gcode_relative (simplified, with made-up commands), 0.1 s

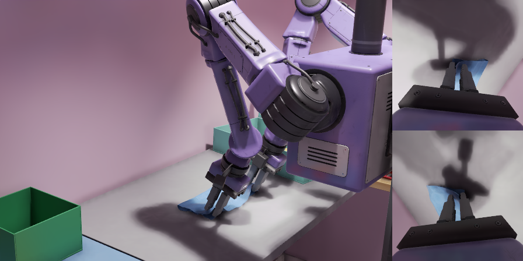R 387 -112 29, 39 4 -92, -92 -8 -39, 16. L 372 85 27, 39 4 -92, 92 8 39, 16. Base. Camera -424 1126 625, 61 -74 -29, -77 -64 2

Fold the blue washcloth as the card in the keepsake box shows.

T1 G91 G1 X-6.6 Y0.0 Z2.0 A-0.5 B3.6 C0.0 S19.9
T2 G91 G1 X-6.9 Y-0.5 Z0.9 A-0.4 B3.4 C-0.2 S19.9
